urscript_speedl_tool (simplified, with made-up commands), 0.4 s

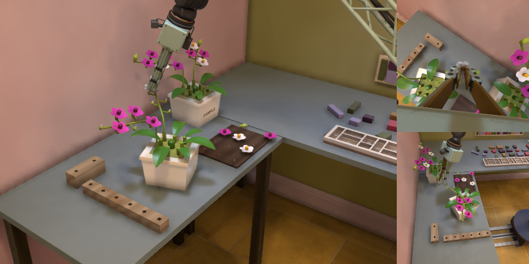R -151 647 1517, -39 92 8, 16 -1 99, 11. Camera 921, 0 49 87, 100 -1 0

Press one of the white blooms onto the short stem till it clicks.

speedl(in_tool([-0.003, 0.009, 0.054, 0.10, -0.12, 0.02]), a=5)
rq_move(255)
